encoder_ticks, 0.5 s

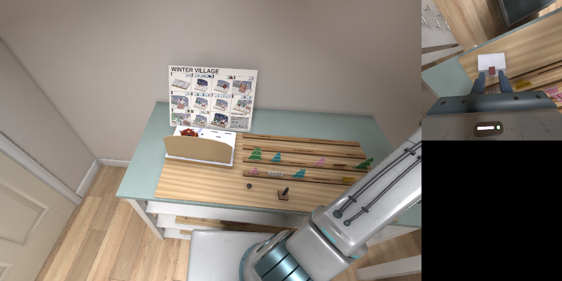R joints 52 40 -9 102 9 39 -45, 330 -440 882, 0 1 -100, 36 93 1, 30. Torso joints 535. Base. Camera 0 153 1542, 64 3 -77, 5 -100 0
2639,2497,1949,3211,2150,2496,1538,30,535,0,0,2048

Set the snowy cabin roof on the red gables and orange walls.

2641,2514,1952,3214,2153,2475,1537,30,535,0,0,2048
